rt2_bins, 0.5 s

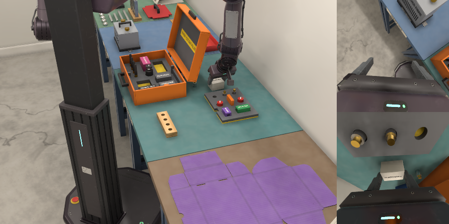R 365 -380 837, 39 38 -84, -69 72 0, 59. L 338 336 970, 34 0 -94, 0 -100 0, 110. Base. Camera -1229 -908 1817, 74 36 -57, 42 -91 -3

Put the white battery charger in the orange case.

0 103 126 185 127 128 126 140 128 128 128 128 128 128 0 128 128 128
